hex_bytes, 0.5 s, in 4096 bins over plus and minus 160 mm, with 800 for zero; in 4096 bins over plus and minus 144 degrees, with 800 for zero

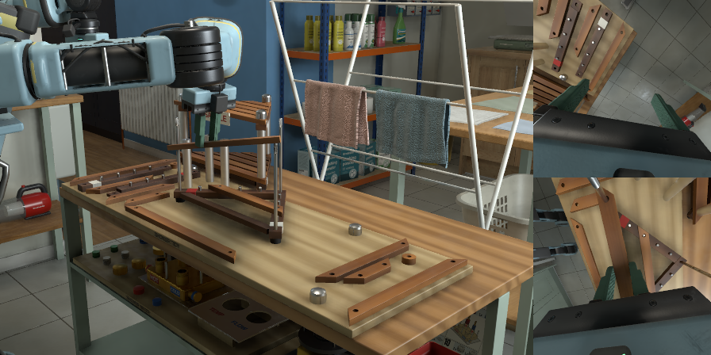R -134 325 1356, -11 99 10, 75 1 67, 26. L -470 237 1686, 0 100 1, -88 0 47, 110. Base. Camera 510, 0 29 96, 100 0 0

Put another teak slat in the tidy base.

8087F87997FE8187FFFFF800800800800800800000800800800
